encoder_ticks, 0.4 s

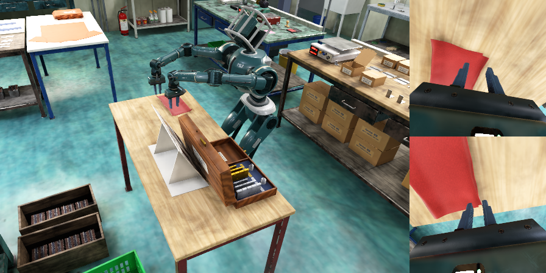R joints 88 49 -93 75 -89 85 -66, 544 -327 43, -1 2 -100, 100 4 -1, 22. L joints 102 -5 -112 62 112 -74 -16, 512 -69 67, 2 -2 -100, 98 21 1, 39. Torso joints 332. Base. Camera 1052 1578 1066, -34 -74 -58, -91 41 2
3047,2601,989,2907,1034,3014,1301,22,3205,1991,769,2749,3318,1204,1866,39,332,0,0,2048

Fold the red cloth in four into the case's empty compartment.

3078,2571,993,2941,1044,3056,1503,50,3308,2013,720,2959,3331,1305,2442,52,332,0,0,2048
